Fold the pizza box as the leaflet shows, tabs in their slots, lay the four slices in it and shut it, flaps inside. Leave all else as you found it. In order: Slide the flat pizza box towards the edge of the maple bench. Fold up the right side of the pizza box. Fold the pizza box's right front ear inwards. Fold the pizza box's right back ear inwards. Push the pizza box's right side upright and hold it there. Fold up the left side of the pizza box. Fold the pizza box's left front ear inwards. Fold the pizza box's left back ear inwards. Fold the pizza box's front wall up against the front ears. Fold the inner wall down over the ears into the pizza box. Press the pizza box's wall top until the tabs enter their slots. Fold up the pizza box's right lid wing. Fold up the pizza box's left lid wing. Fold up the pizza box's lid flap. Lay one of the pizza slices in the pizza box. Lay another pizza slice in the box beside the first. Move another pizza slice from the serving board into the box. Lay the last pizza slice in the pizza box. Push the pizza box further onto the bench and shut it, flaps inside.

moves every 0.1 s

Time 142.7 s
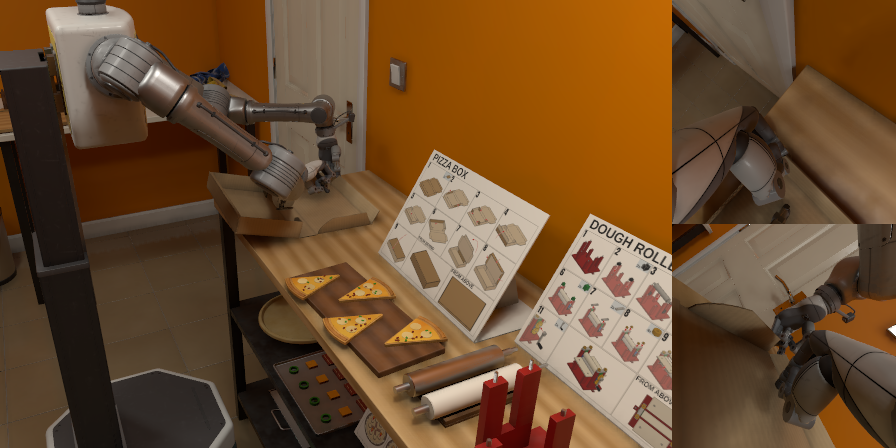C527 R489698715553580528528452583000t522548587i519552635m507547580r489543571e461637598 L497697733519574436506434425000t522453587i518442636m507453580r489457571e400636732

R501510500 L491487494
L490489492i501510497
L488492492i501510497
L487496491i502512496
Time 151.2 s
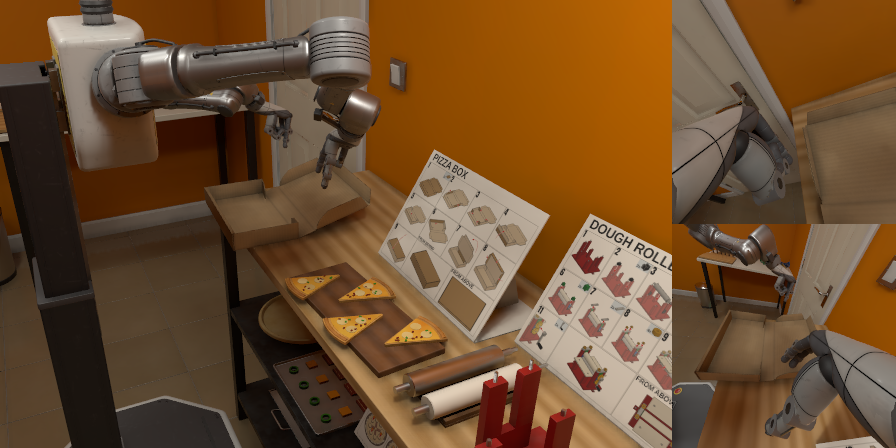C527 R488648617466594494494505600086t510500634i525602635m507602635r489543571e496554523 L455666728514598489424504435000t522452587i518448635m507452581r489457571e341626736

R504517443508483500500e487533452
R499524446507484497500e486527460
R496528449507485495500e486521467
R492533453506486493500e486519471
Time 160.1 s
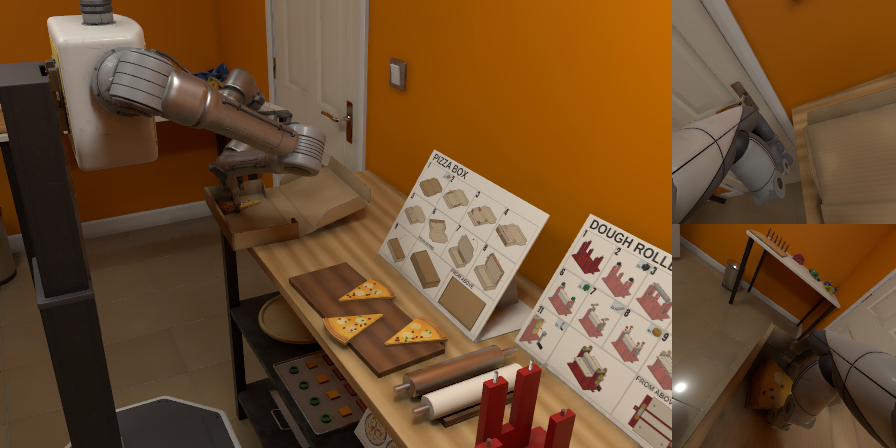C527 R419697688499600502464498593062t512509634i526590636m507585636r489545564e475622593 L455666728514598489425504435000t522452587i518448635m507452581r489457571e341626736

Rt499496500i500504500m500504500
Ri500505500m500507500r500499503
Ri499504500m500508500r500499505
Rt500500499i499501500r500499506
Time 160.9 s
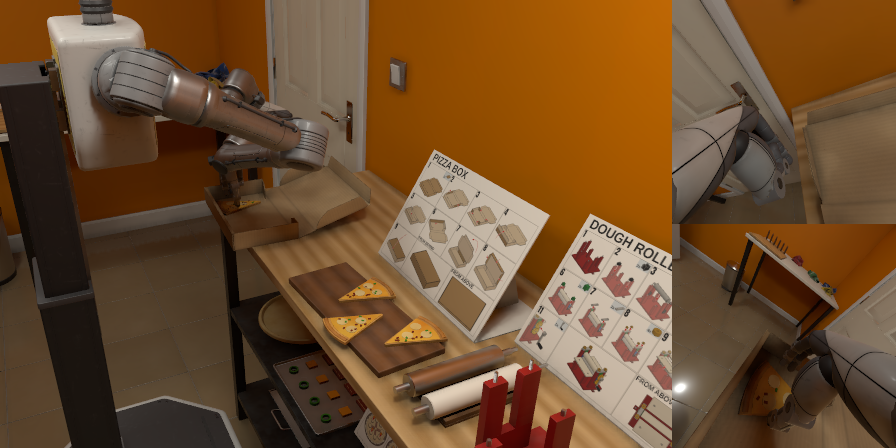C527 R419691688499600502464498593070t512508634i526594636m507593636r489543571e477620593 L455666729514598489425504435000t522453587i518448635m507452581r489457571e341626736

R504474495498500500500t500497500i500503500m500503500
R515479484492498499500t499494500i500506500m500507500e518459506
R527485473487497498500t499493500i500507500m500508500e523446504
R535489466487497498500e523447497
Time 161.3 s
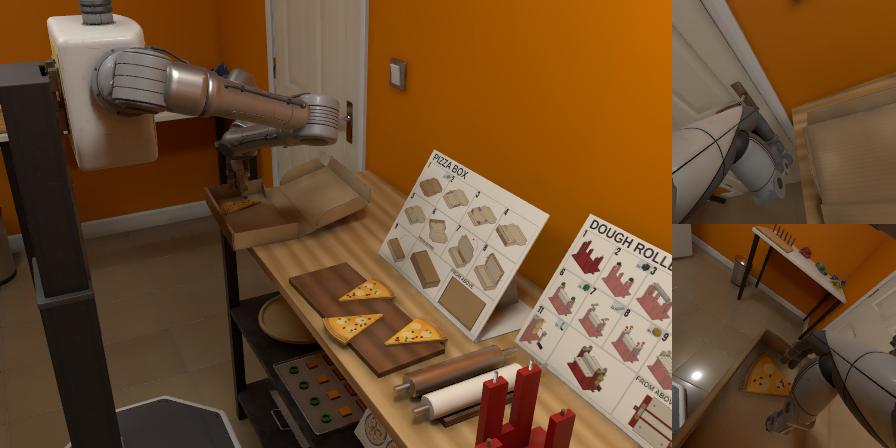C527 R427683680501600490462509592082t511502634i526600636m507600636r489544571e484605594 L455666729514598489425504435000t522453587i518448635m507452581r489457571e341626736

R538490462489497500500
R538491460491497501500
R538493460492498502500
R537494460494498502500
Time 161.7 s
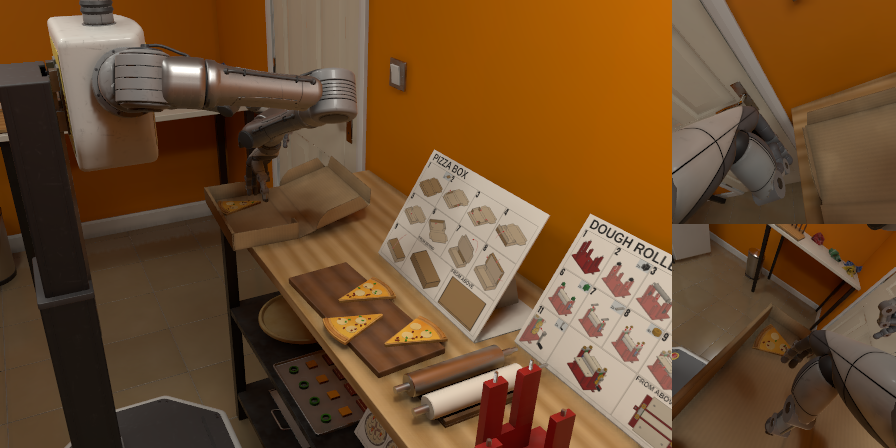C527 R443680664501598479459519589085t510501634i526601636m507602636r489544571e493589585 L455665728514598489424504435000t522453587i518448635m507452581r489457571e341626736

R537495460496498502500
R537496459496498502500
R537496459497498502500e510472472
R536497458498498502500
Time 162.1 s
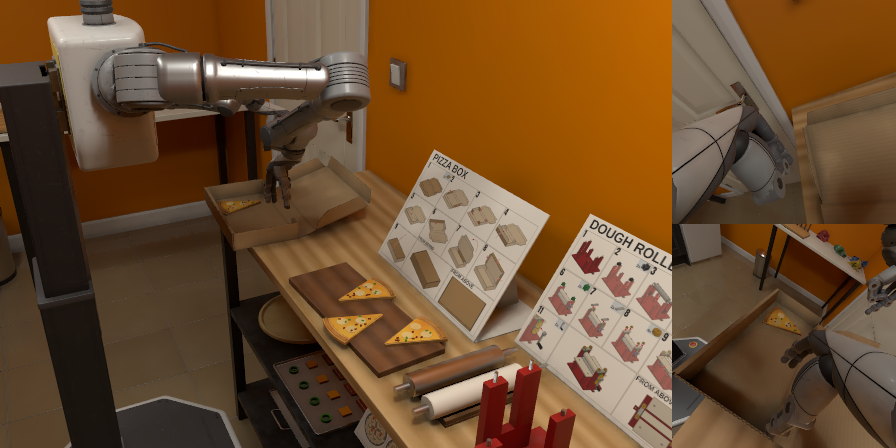C527 R458678648499597476455521587085t510501634i526601636m507602636r489544571e499579572 L455666728514598489424504435000t522453587i518448635m507452581r489457571e341626736

R536498458499499502500
R536499456500499502500
R535499456500499502500
R534500456500499502500
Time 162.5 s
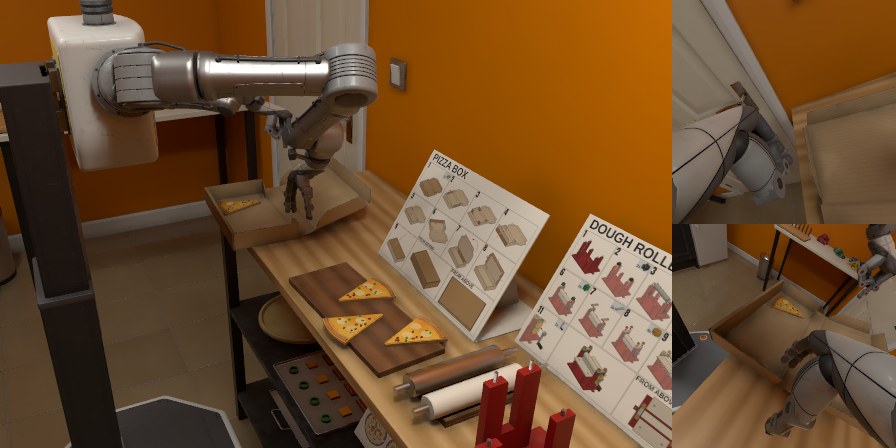C527 R473678631496597476453519586085t510501634i526601636m507602636r489544571e502572555 L455665728514598489424504435000t522452587i518448635m507452581r489457571e341626736

R533500456501499501500e500494462
R532501455502500501500e498496459
R532502454503500501500e496501457
R531503454503500501500
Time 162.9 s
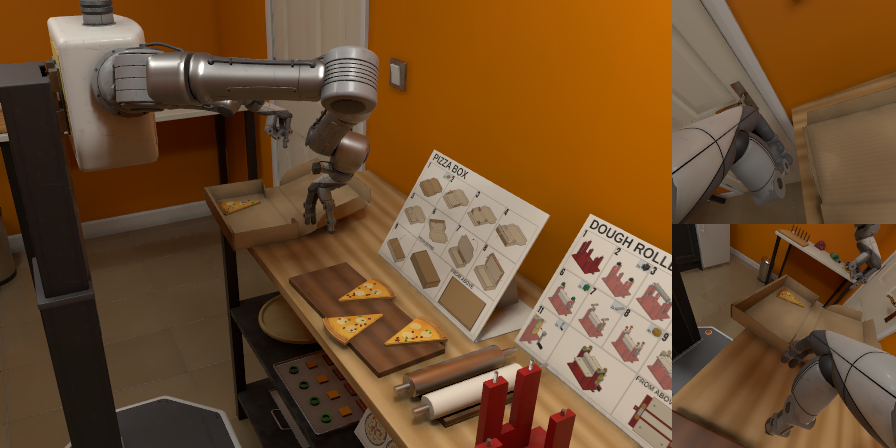C527 R487679613495598480453515587085t510501634i526601636m507602636r489544571e501570537 L455666728514598489425504435000t522453587i518448635m507452581r489457571e341626736

R530503454503500500500
R529504453504500500500
R529504453505500500500e488509459
R527505452505500499500e486508462
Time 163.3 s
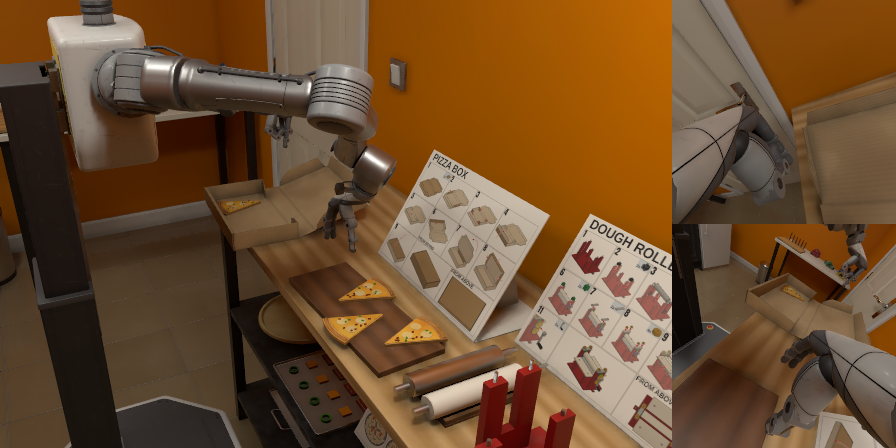C527 R500680594495599487453509588085t510501634i526601636m507602636r489544571e496573517 L455665728514598489424504435000t522453587i518448635m507452581r489457571e341626736

R526506452506500499500e485510464
R525508451506501498500e484512467
R524508451507501498500e483512468
R522508451507501497500e483511471
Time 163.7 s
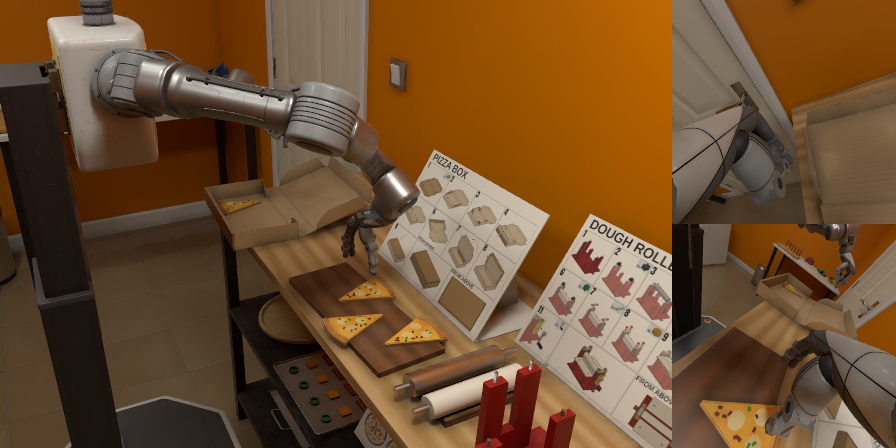C527 R511684574497600497454501589085t510501634i526601636m507602636r489544571e489577502 L455665728514598489425504435000t522453587i518448635m507452581r489457571e341626736

R518508456507501498500e486512478
R511505474e491508487
R503502492501500499500e499504499
Re501502502
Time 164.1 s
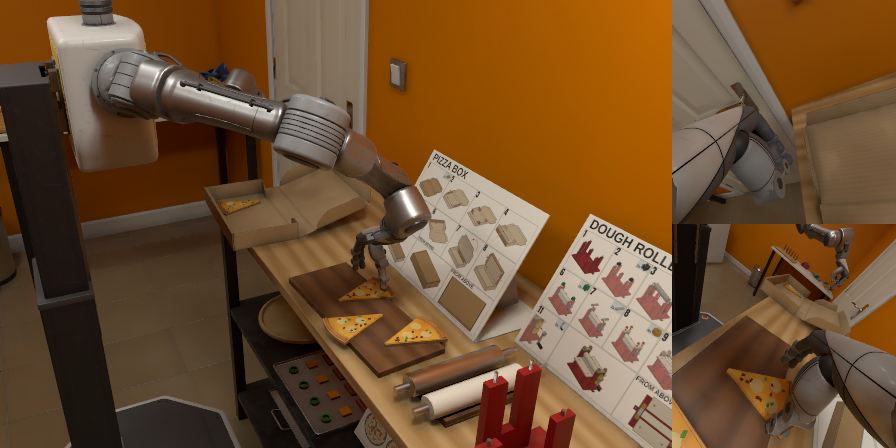C527 R515686565499600503454497589085t510501634i526601636m507602636r489544571e485579495 L455665728514598489425504435000t522453587i518448635m507452581r489457571e341626736

hold
R498499500
R499501499500501500500
R498508496500502500500
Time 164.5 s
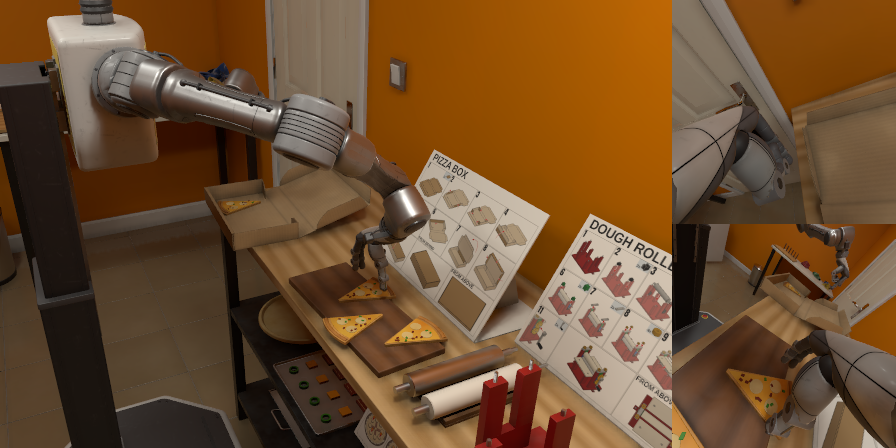C527 R515687565499600502455498589085t510501634i526601636m507602636r489544571e485580495 L455665728514598489424504435000t522453587i518448635m507452581r489457571e341626736

R498514495500502500500
R498514496
R499511499500501500500
R499509500
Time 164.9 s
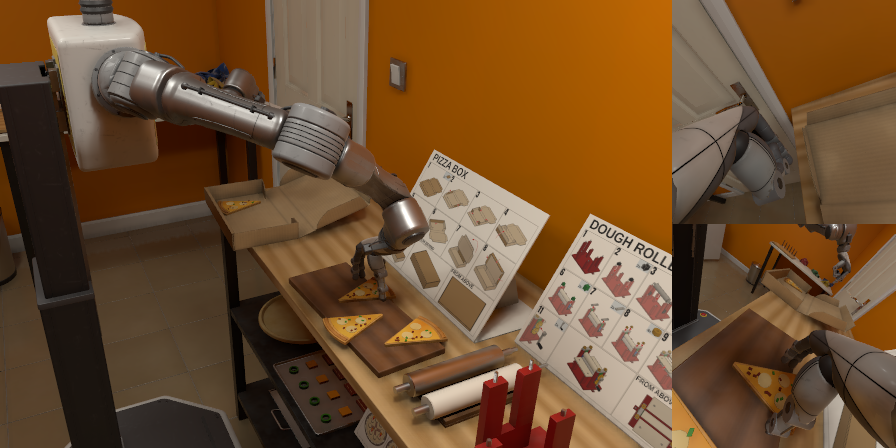C527 R515692564499600502457497590085t510501634i526601636m507602636r489544571e485583495 L455665728514598489425504435000t522453587i518448635m507452581r489457571e341626736

R498508500
hold
R499501499
hold
Rt500502500m500498500
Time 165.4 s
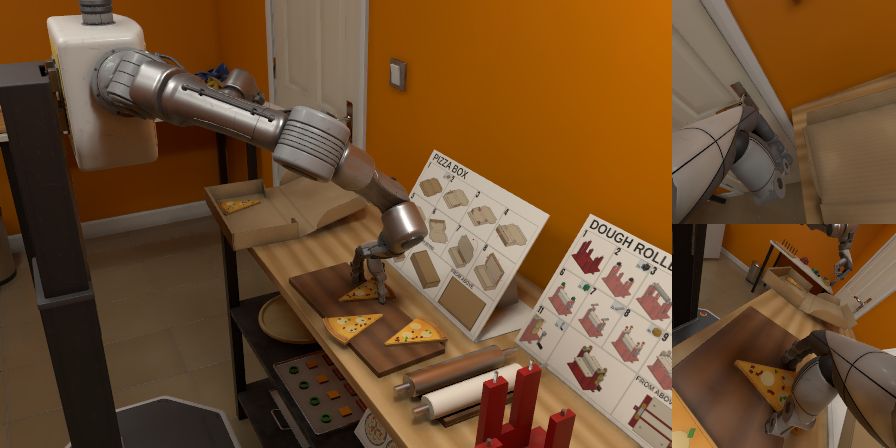C527 R515694564499600502457498590085t510501634i526601636m507602636r489544571e485585496 L455665728514598489425504435000t522453587i518448635m507452581r489457571e341626736

Rt501505500i500496500m500494500
Rt501508500i500493500m500491500
R499500500t502511500i500490499m500489499
Rt502512501i500490500m500489500
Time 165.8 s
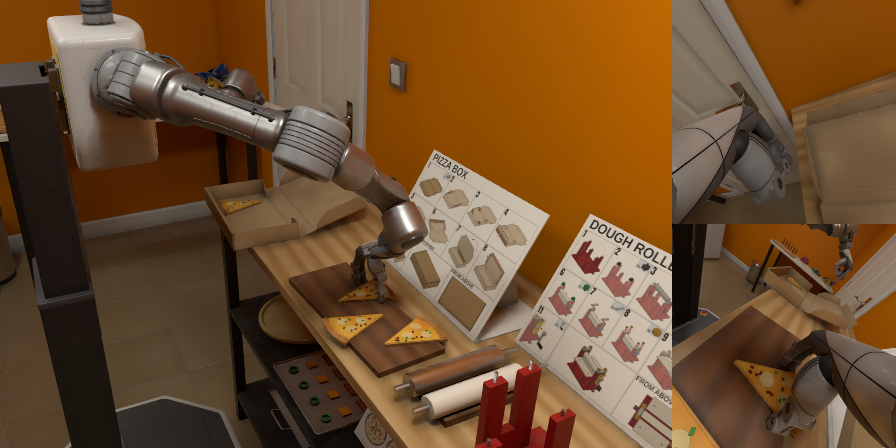C527 R515694564499600502457498590070t511506634i525593635m507592635r489544571e485585496 L455665728514598489425504435000t522453587i518448635m507452581r489457571e341626736

Rt502512501i500490500m500489500
Rt500501500i500490500m500501500
Rt500499500i500489500
Ri500489500
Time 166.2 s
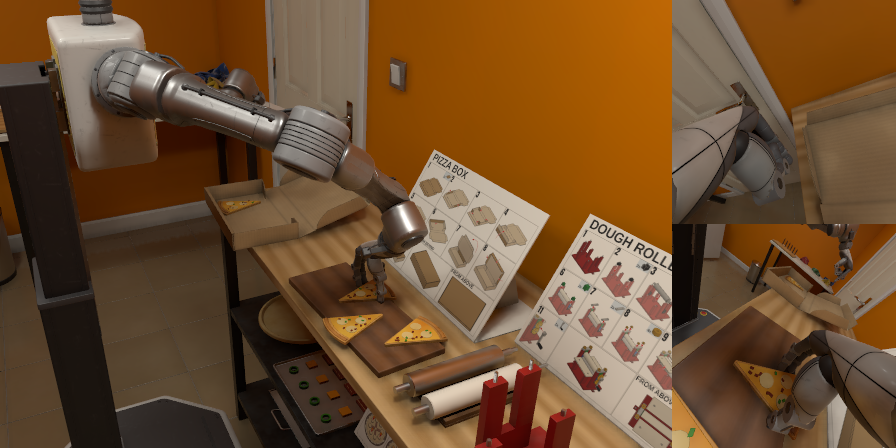C527 R515694564499600502457498590065t511505634i526582636m507591635r489544571e485585496 L455665728514598489425504435000t522452587i518448635m507452581r489457571e341626736

Rt500503500i500500499m500496500
Rt500508500i500501499m500494499r500500497
Rt501508500
R499498500i500499500m500497500r500500497
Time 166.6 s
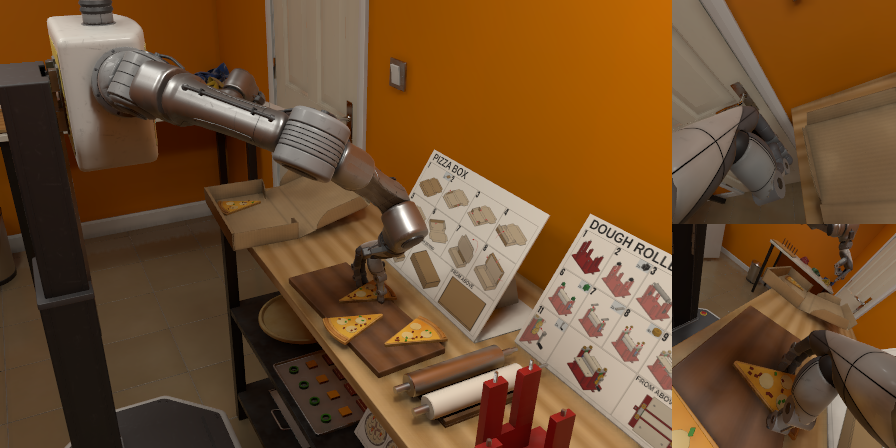C527 R515694564499600502457498590064t511505634i526582635m507588635r489544569e485585496 L455665728514598489425504435000t522453587i518448635m507452581r489457571e341626736

R499492500t501507500i499498500r500500497e503495503
R499484500t501507500i499497500m500496500r500500497
R499475500r500500497
R498473500m500495499r500501498
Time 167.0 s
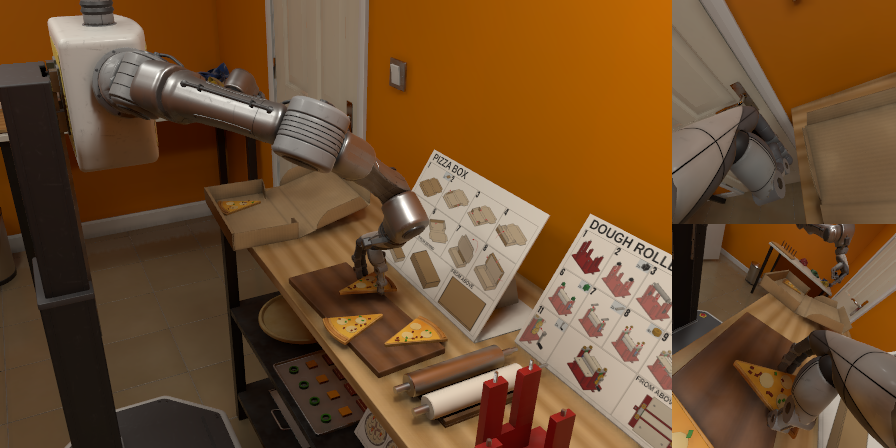C527 R515687564499600502457498590062t512507634i525581635m507588636r489544565e485580494 L455665728514598489425504435000t522453587i518448635m507452581r489457571e341626736

R498483500
R499494500
hold
hold
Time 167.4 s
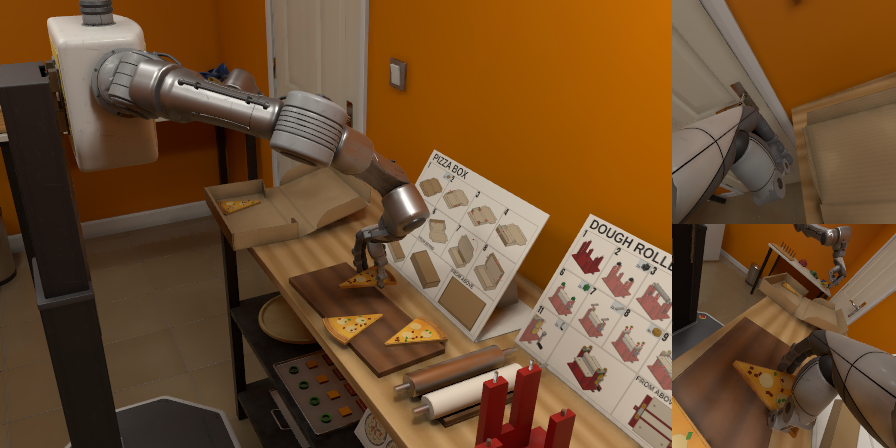C527 R515684564499600502457498590061t512507634i525581635m507588635r489545564e484578493 L455665728514598489425504435000t522453587i518448635m507452581r489457571e341626736

hold
hold
hold
R498499500t500507500i500497500r500501499
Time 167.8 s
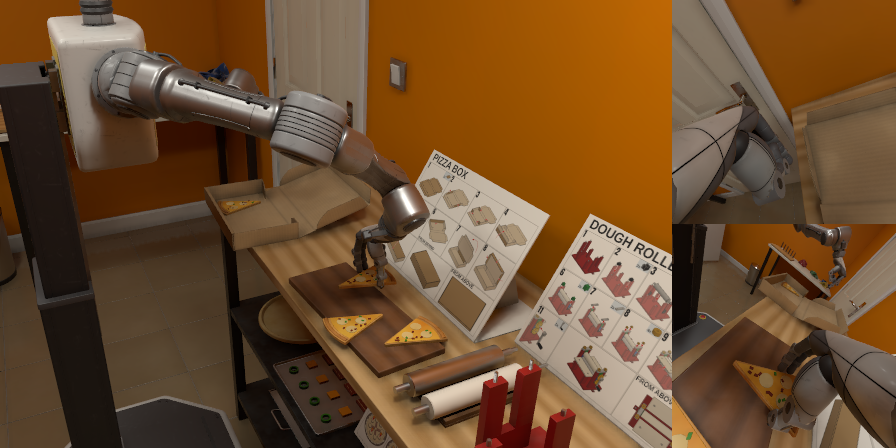C527 R515684564499600502457497590060t512508634i525581635m507587635r489545564e484578493 L455665728514598489425504435000t522453587i518448635m507452581r489457571e341626736

Rt500507500
Rt500507500m500496500
Rt500507500
R498498501t500507500
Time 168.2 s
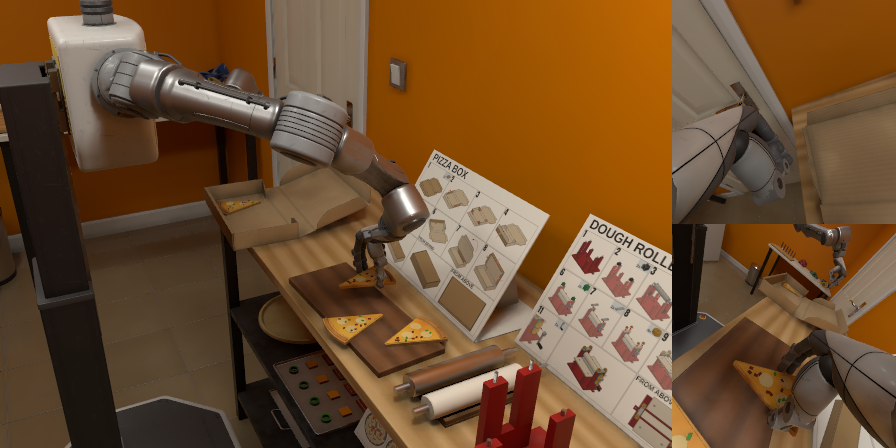C527 R515684564499600502457497590059t512509634i526580636m507587636r489546563e484578493 L455665728514598489425504435000t522453587i518448635m507452581r489457571e341626736

R492495515495500499500t499506500i500497499
R484491534489500497500t499506500e517483524
R478488549488500495500t499506500e522477536
R475487552490500495500t499507500i500498500
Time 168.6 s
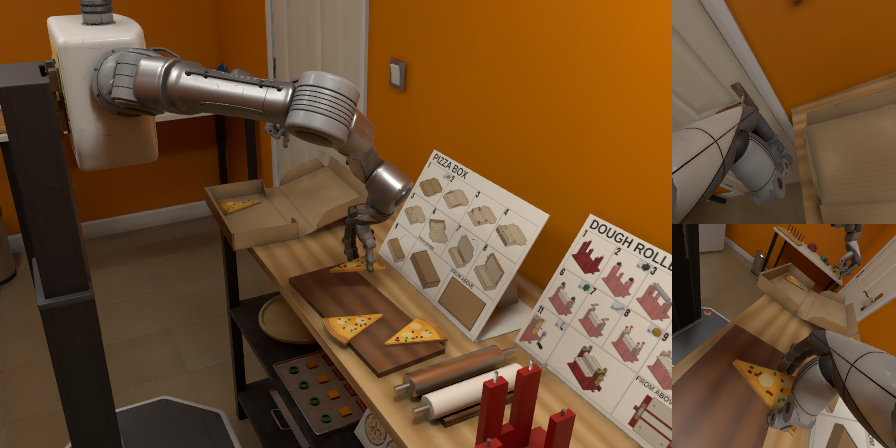C527 R508681578503599489457511590058t512509634i526580635m507586636r489546563e489572501 L455665728514598489425504435000t522453587i518448635m507452581r489457571e341626736

R473488550493500497500t499507500
R472489548495500498500t499506500
R471491546496500498500t499506500e515496538
R471492545t499506500e513499537
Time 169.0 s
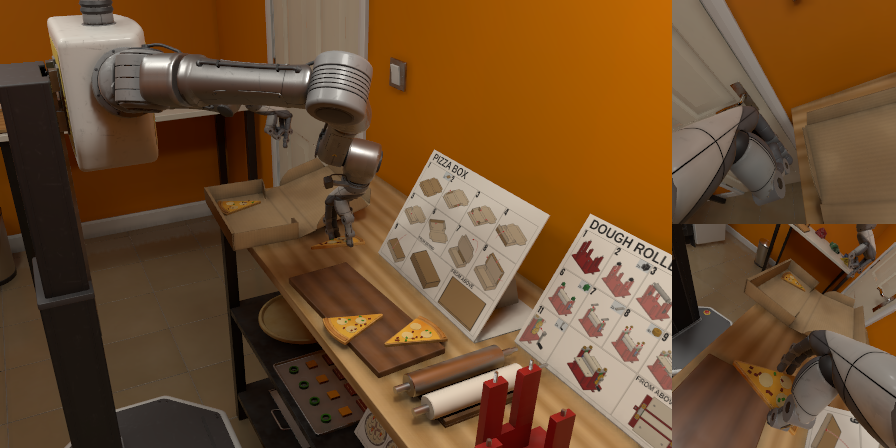C527 R497678598506598481457520588058t512509634i526580635m507587636r489546563e496568517 L455666728514598489425504435000t522453587i518448635m507452581r489457571e341626736

R471493545t499506500e511504535
R471493546500500500500t499506500e510507534
R470494545t499505500e509510534
R469495544501500500500t499505500e508514534
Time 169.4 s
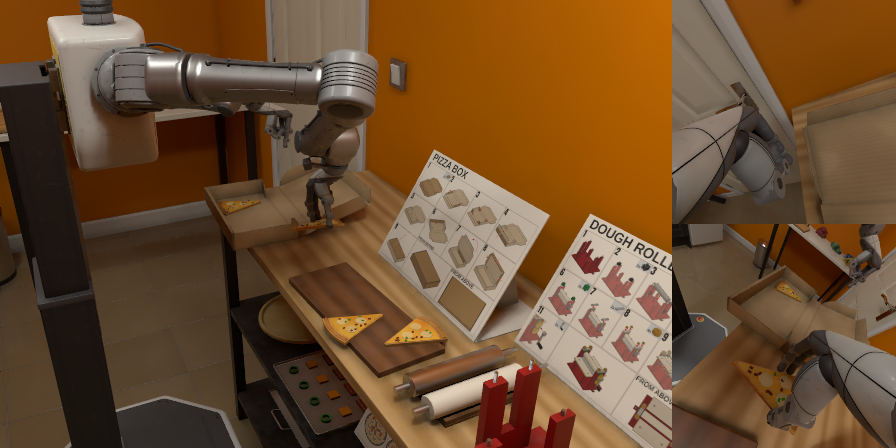C527 R485675617506598480457521588058t512509634i526580635m507587636r489546563e500570531 L455665728514598489425504435000t522453587i518448635m507452581r489457571e341626736

R469495544503500500500t499505500e505515534
R469496543503501501500t499505500
R470497543504501501500t499505500
R469499542504500501500t499505500
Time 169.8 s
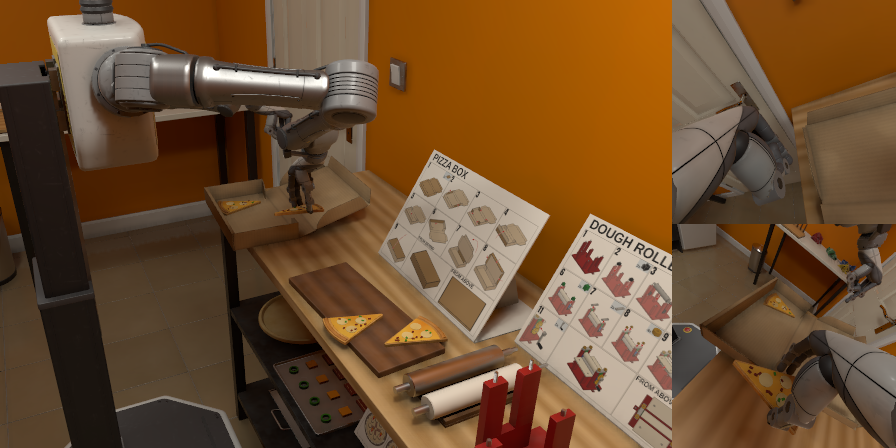C527 R472674636505598483458517589058t512509634i526580635m507586636r489546563e502577546 L455666728514598489425504435000t522453587i518448635m507452581r489457571e341626736

R469499542504500501500t499507500i500496500m500495499
R469500542505501501500t499506500
R468502542506501501500t499506499
R468504541506502501500t499507499m499496499
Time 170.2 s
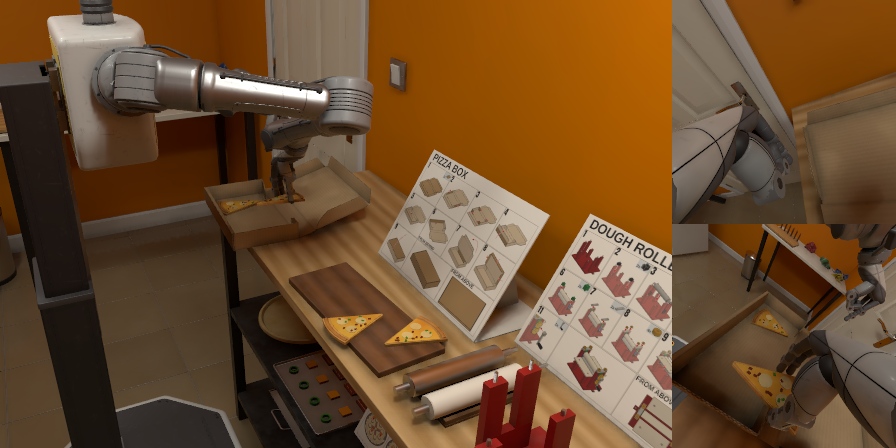C527 R459675654503599489458511590057t512509634i526579636m507585635r489546563e500587559 L455666729514598489425504435000t522452587i518448635m507452581r489457571e341626736

R468505541506502502500t499507499i499498499
R467508540506502502500t499507500e487532531
R467512538507503501500t499507500e483538529
R468516536507504501500t499507500
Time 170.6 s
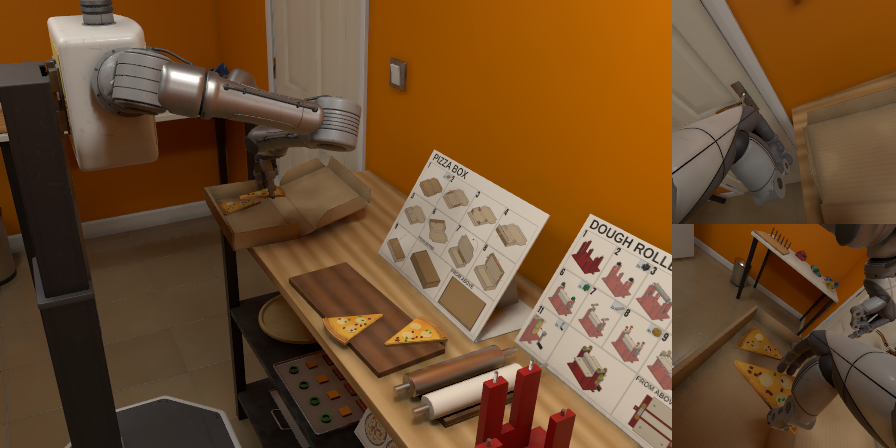C527 R445679671500600497462503592056t512510634i526579635m506585635r489546563e494601573 L455666729514598489425504434000t522453587i518448635m507452581r489457571e341626736

R473525529506504501500t498507500
R481534519505503501500t498506500
R490533509t498506500
R497525502t498506500
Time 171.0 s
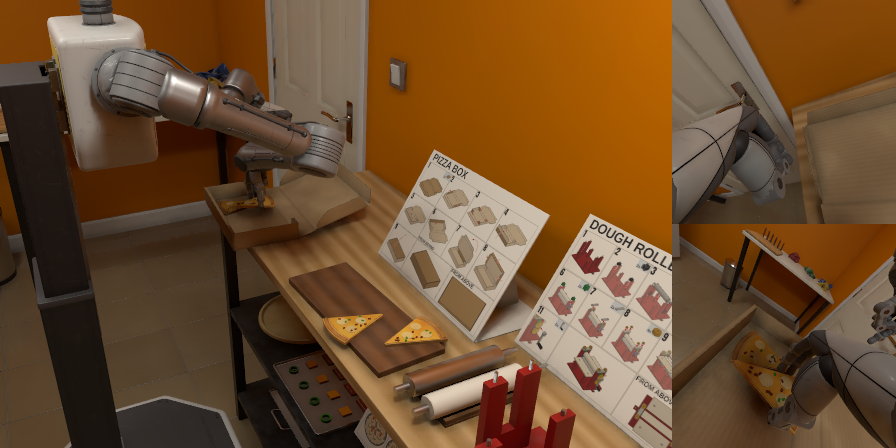C527 R438691679499600501465498594056t512510634i526579635m506585635r489546563e486618578 L455666729514598489425504435000t522453587i518448635m507452581r489457571e341626736

R500518498t498507500
R500516497t498507500
R500511498t498507500
Rt498506500m501497500
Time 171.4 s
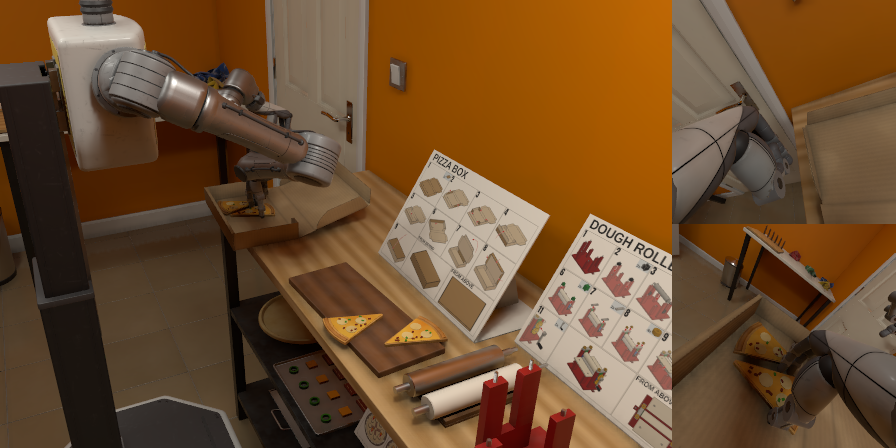C527 R438697679499600502465498594056t512510634i526579635m506585635r489546563e483622578 L455666728514598489425504435000t522453587i518448635m507452581r489457571e341626736

Rt498506500
Rt498506500
Rt498506499m500497499
Rt498506499
Rt498506499
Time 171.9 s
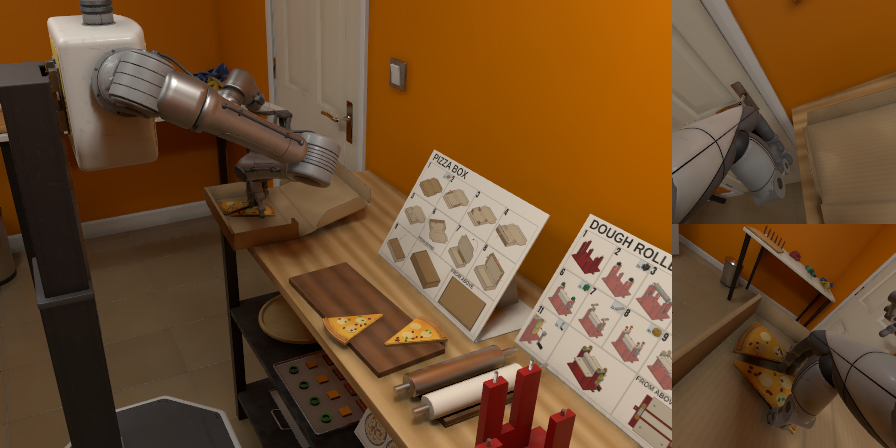C527 R438697679499600502465498594056t512510634i526579635m507585635r489546563e483622578 L455666729514598489425504435000t522453587i518448635m507452581r489457571e341626736

R501499498t498506500
Rt498506500
R500499498t498506500
Rt498506500
Rt498506500
Rt498504500m500498500
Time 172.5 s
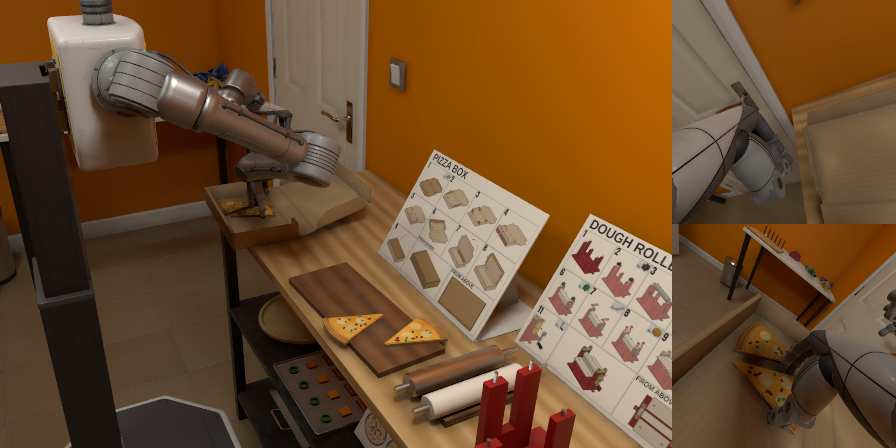C527 R438697679499600502465498594056t512510634i526579635m507585635r489546563e483622577 L455666728514598489425504435000t522453587i518448635m507452581r489457571e341626736

Rt500501500i500499500m500499500
Rt500499500i500501500m500501500
hold
Rt500499500i500502500m500501500
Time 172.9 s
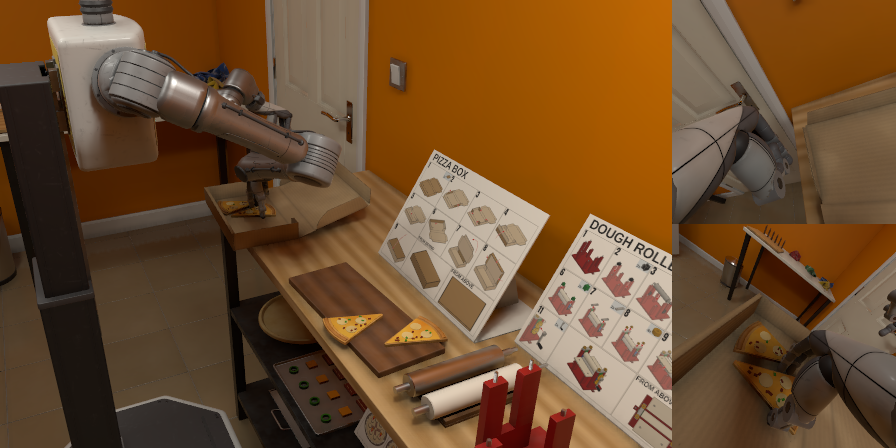C527 R438697679499600502465498594059t512508634i526580635m507587635r489546563e483622577 L455666728514598489425504435000t522453587i518448635m507452581r489457571e341626736

Rt500499500m500501500
Rt499496500i500504500m500504500
Rt499494500i500509500m500507500r500499503
Rt499496500i500512500r500498505
Rt500500499r500499505
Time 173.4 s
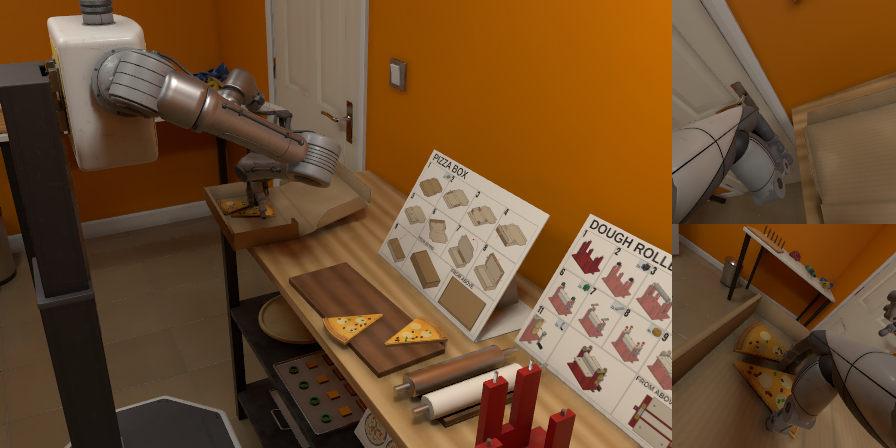C527 R438697679499600502465498594071t511503634i526589635m507593635r489544566e483622577 L455666728514598489425504435000t522453587i518448635m507452581r489457571e341626736

R499496499t500503500r500499504
R499486499t501503500r500500503
R500477499t500503500
R500472498
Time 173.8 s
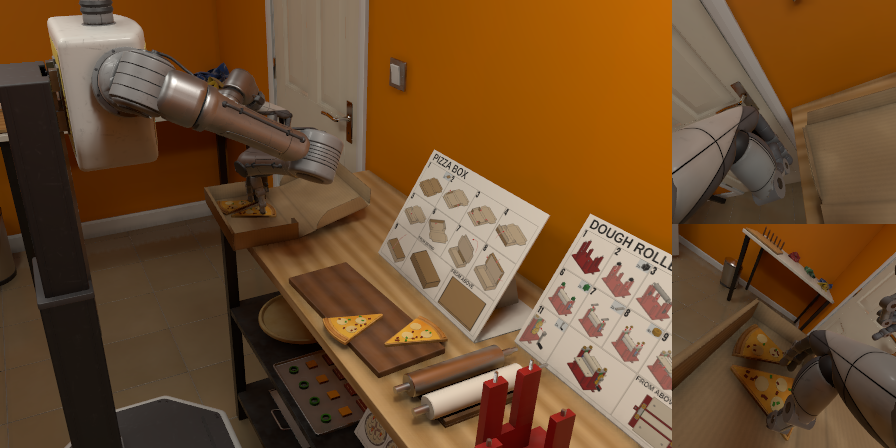C527 R438692679499600502465498594071t511506634i526593635m507594635r489544571e485620577 L455666728514598489425504435000t522453587i518448635m507452581r489457571e341626736

R502475495498500501500t500499500i500504500m499503500
R513482485493499505500t499494500i500507500m499507500e518460503
R523489473488497508500t499493500i500508500m500507500e522448500
R529492461489497508500i500505500m500505500e522449489
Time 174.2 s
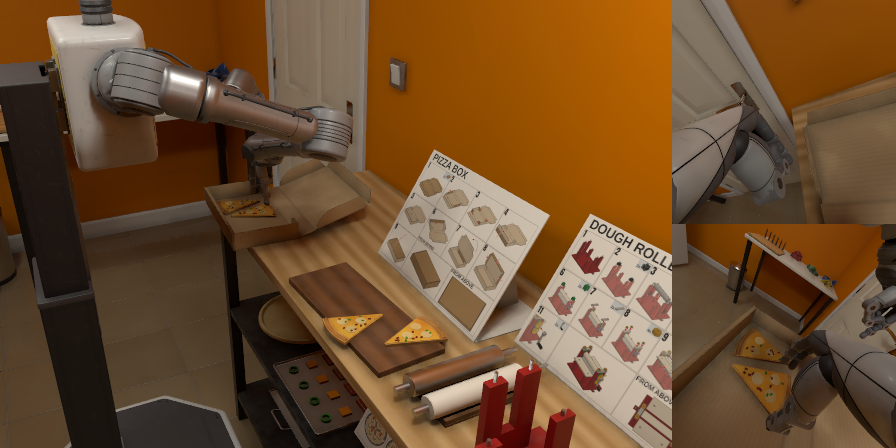C527 R443685673494600493463504593081t511503634i526600635m507600635r489544571e491606577 L455666729515598489425504435000t522453587i518448635m507452581r489457571e341626736

R529493454492498507500
R528494449494498505500
R526494448495498503500
R525496448497498502500
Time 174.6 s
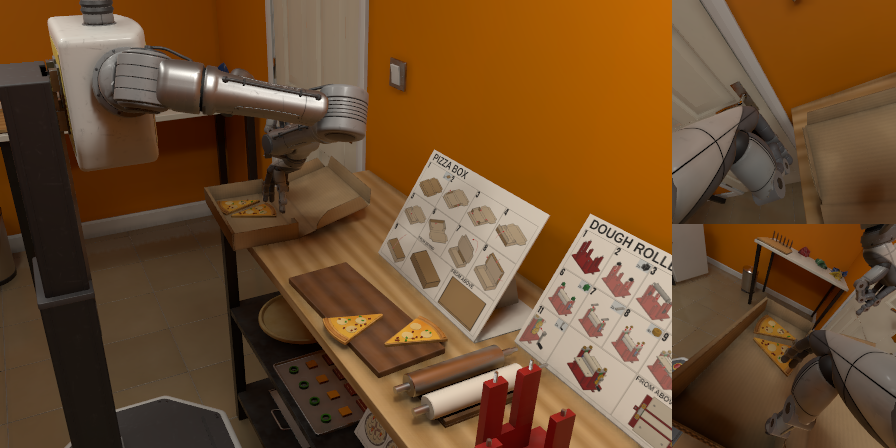C527 R455682653487598484460509591085t510500634i526602635m507601635r489544571e499592564 L455665728514598489424504435000t522453587i518448635m507452581r489457571e341626736

R525497447498498502500
R524497447498498501500
R523497447499498501500e503478460
R523498446500498501500e500481459
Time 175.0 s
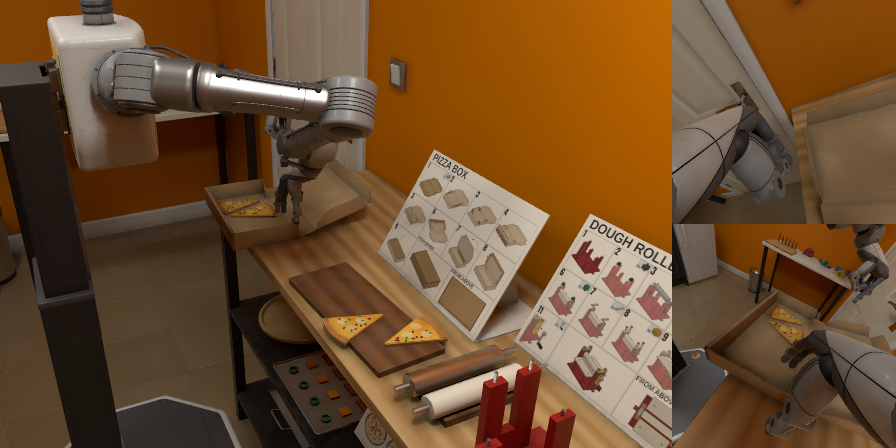C527 R465681632486598483458510590085t510500634i526602635m507601635r489544571e501584546 L455666728514598489424504435000t522453587i518448635m507452581r489457571e341626736

R523498446500498500500e497484456
R522498445500498499500e494486455
R521499445501498499500e492486456
R520500445
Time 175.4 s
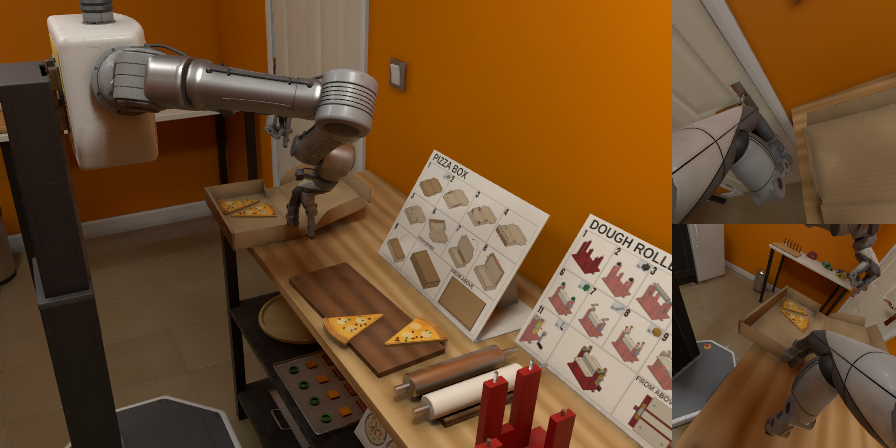C527 R475680611487598485455508589085t510500634i526602635m507601635r489544571e499577526 L455665728514598489424504435000t522453587i518448635m507452581r489457571e341626736

R521500446501499499500
R521500446502499499500
R520501445502498499500e482496459
R519501445502498499500e482495462
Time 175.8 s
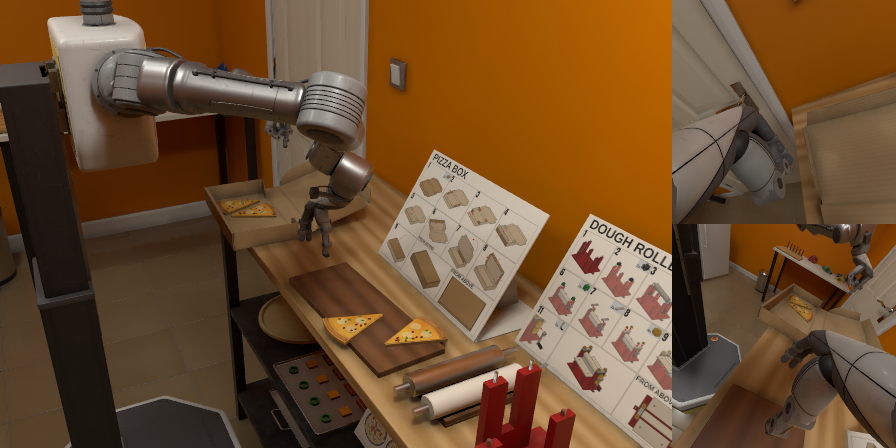C527 R484680589489599488454506589085t510500634i526602635m507601635r489544571e492574507 L455665728514598489425504435000t522453587i518448635m507452581r489457571e341626736

R519501445502499498500e480495464
R519502445503499498500e479497466
R519502446503499498500e479496470
R517503446503499498500
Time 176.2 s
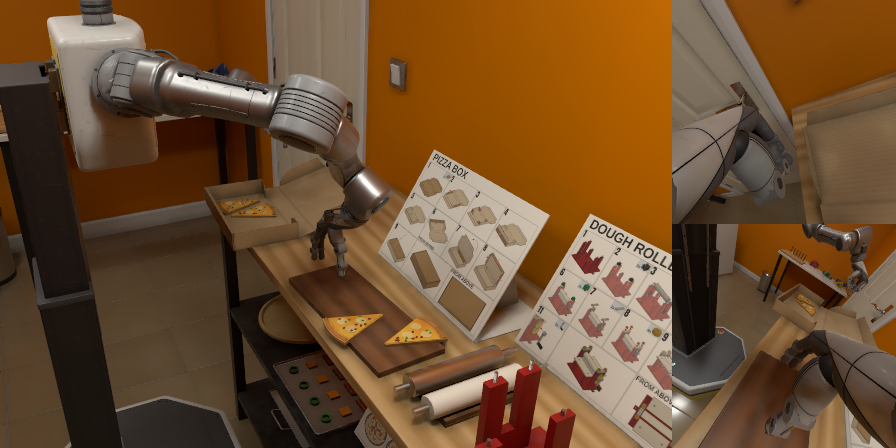C527 R493681566492599493453503588085t510500634i526602635m507601635r489544571e483572492 L455665728514598489424504435000t522453587i518448635m507452581r489457571e341626736

R516504446503499498500
R516505445504499497500
R514507445504498497500e484499483
R513508445504498497500
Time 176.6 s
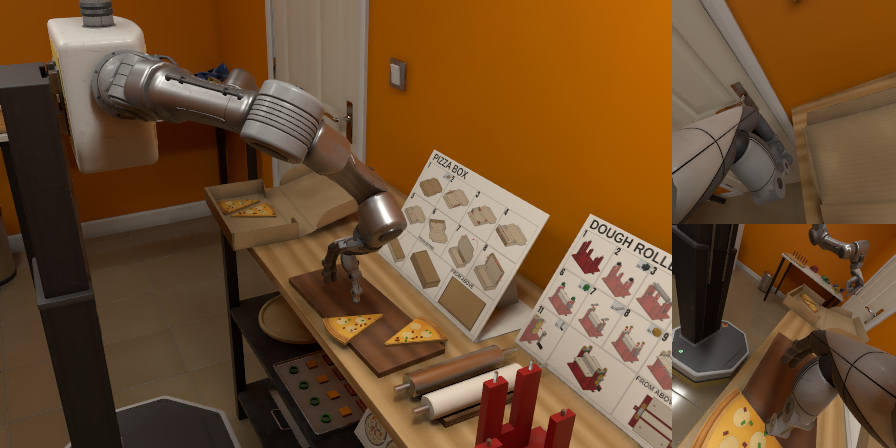C527 R500683544496600499451499587085t510500634i526602635m507601635r489544571e474571481 L455665728514598489425504435000t522453587i518448635m507452581r489457571e341626736

R511508452503499497500
R505505472502500498500
R501501491
hold
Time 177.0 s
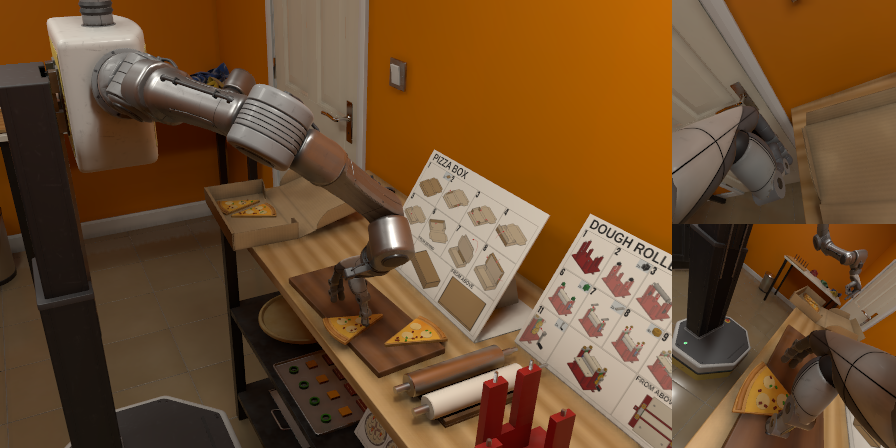C527 R504686531499600503451497587085t510500634i526602635m507602635r489544571e471572478 L455665728514598489425504435000t522453587i518448635m507452581r489457571e341626736

hold
hold
hold
R498499501
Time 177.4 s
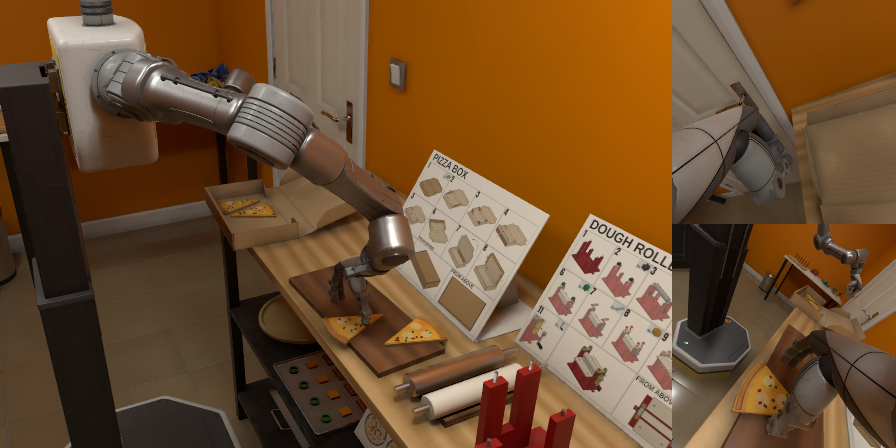C527 R504686531499600502451497587085t510500634i526602635m507602635r489544571e471572478 L455665728514598489425504435000t522453587i518448635m507452581r489457571e341626736

hold
R498499501
hold
hold
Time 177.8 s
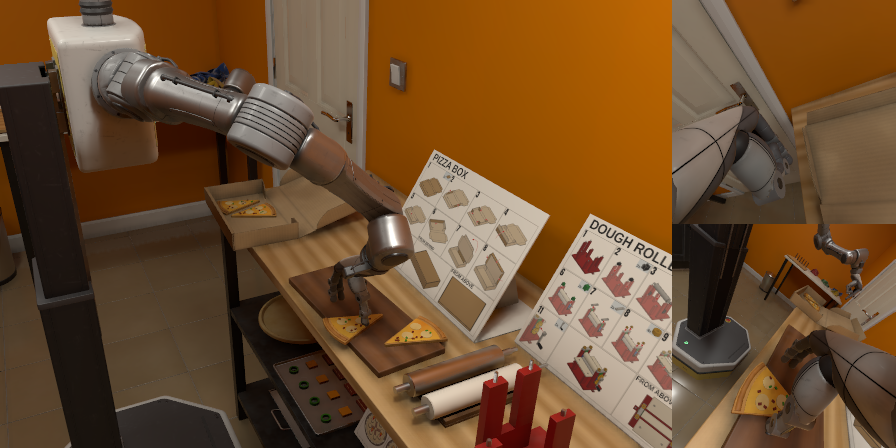C527 R503686531499600502451498587085t510500634i526602635m507602635r489544571e471572478 L455665728514598489425504435000t522453587i518448635m507452581r489457571e341626736

R494507497500498500500
R490514494500496500500
R492515495
R496512497
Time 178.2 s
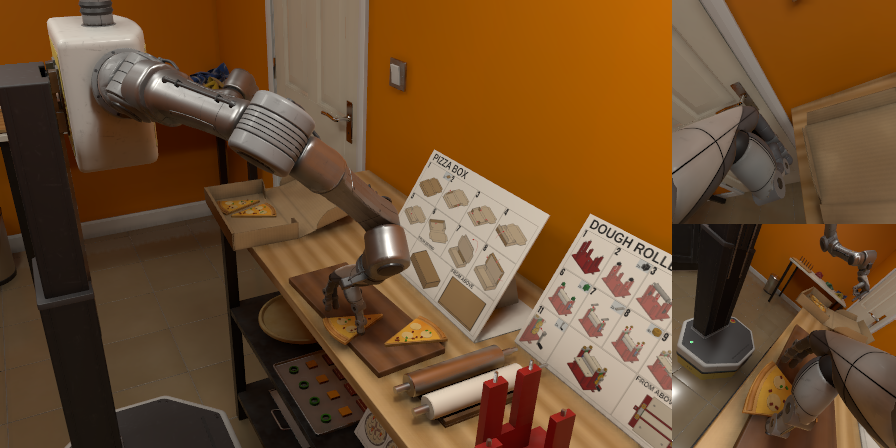C527 R501691530498600502448497585085t510500634i526602635m507602635r489544571e471575478 L455665728514598489425504435000t522453587i518448635m507452581r489457571e341626736

R499510499500499500500
R499509500
R499506501
hold
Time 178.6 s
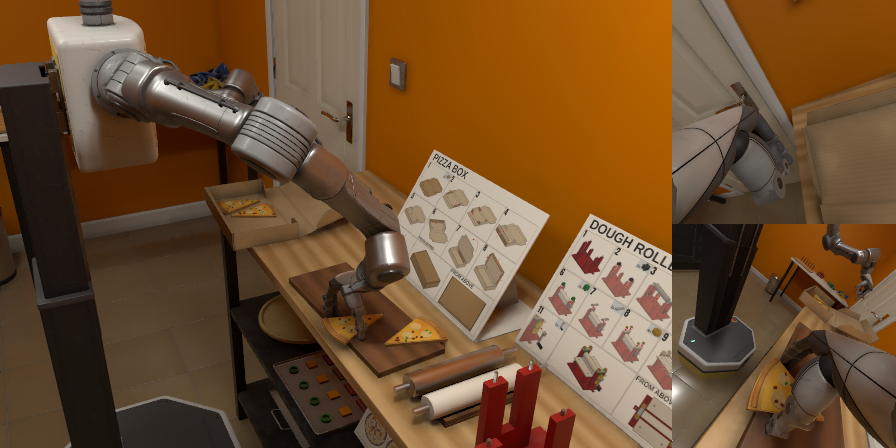C527 R501694530498600502447498585086t510500634i526602635m507602635r489544571e472577479 L455665728514598489425504435000t522453587i518448635m507452581r489457571e341626736

hold
Rt500503500i500497500m500498500
R499500499t501506500i500494500m500495500
Rt501509500i500491500m500492500
Rt502512500i500490500m500490500
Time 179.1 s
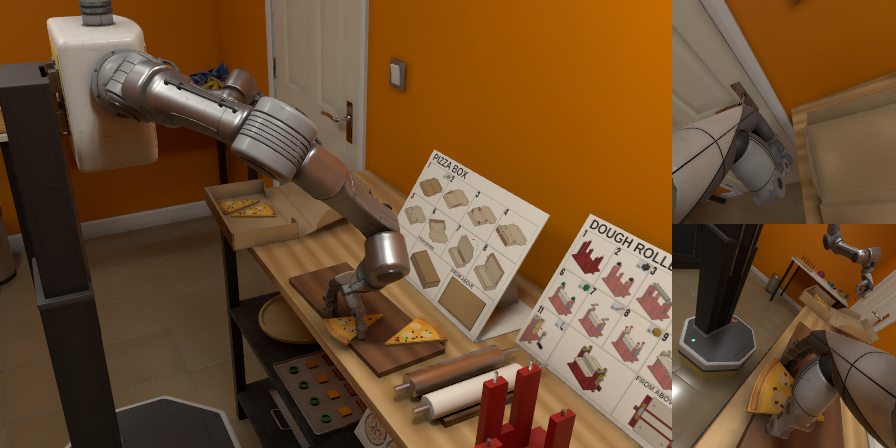C527 R501694529499600502447498585079t511502633i526596635m507597635r489544571e472577479 L455665728514598489425504435000t522453587i518448635m507452581r489457571e341626736

Rt502514501i500489500m500489500
Rt500501500i499500500m500489500
Rm500488500
Rt500502500i499499500m500496500
